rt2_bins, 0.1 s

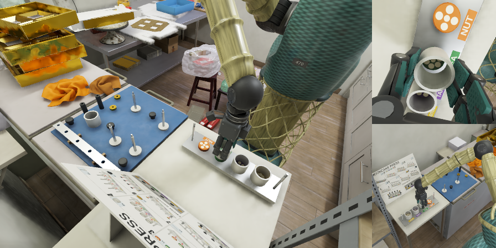R 704 -33 78, -1 0 -100, -100 -9 1, 52. Camera 1092 81 567, -56 -42 -72, -65 76 7

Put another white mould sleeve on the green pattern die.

0 128 128 127 128 128 128 159
